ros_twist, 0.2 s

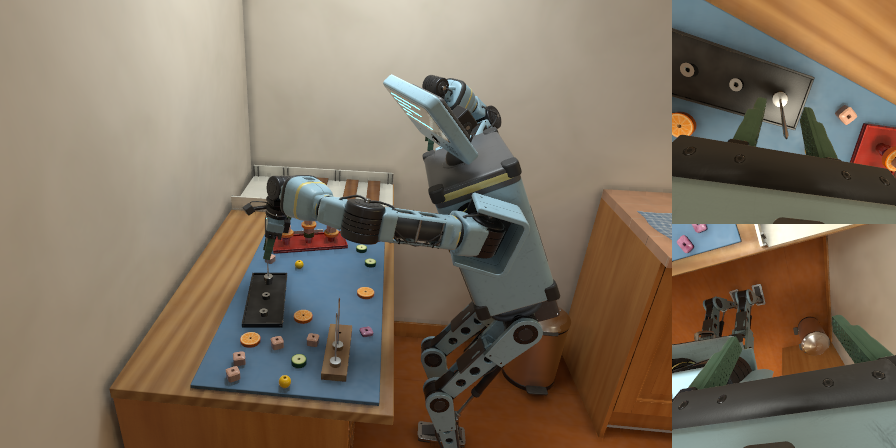R 157 -396 1195, 0 0 -100, 1 -100 0, 110. L 652 170 1011, 24 5 -97, 22 -98 0, 42. Base. Camera 338 1461 1761, 8 -89 -45, -99 -10 2

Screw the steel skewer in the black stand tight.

right_twist: {linear: {x: 0.000, y: 0.000, z: 0.000}, angular: {x: 0.00, y: 0.00, z: 0.00}}
right_gripper: {position: 0.110}
left_twist: {linear: {x: -0.002, y: 0.000, z: 0.002}, angular: {x: 0.13, y: -0.52, z: 0.45}}
left_gripper: {position: 0.042}
cmd_vel: {linear: {x: 0.000, y: 0.000}, angular: {z: 0.00}}
